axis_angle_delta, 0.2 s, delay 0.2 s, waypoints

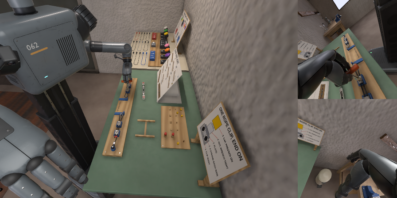R 476 -284 532, 0 0 -100, 100 0 0, 96, tips 17 -13 122, 29 106 123, 6 107 125, -18 107 121. L 101 430 134, 1 1 -100, -53 85 1, 8, tips 17 -33 123, 25 -59 124, 6 -58 124, -14 -43 56. Base. Camera 671 -299 794, -34 65 -68, 88 47 2

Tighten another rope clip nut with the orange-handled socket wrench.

right position: 0.2 0.1 0.0; rotation: -0.87 0.46 -0.17 0.1
left position: 0.0 0.0 -0.1; rotation: 0.00 0.01 -1.00 51.3; gripper: 0.0; thumb: 0.2 -1.6 -0.5; index: -0.1 0.9 -0.3; middle: 0.0 0.7 -0.3; ring: 0.0 0.0 0.0
base: 0.0 0.0 0.0
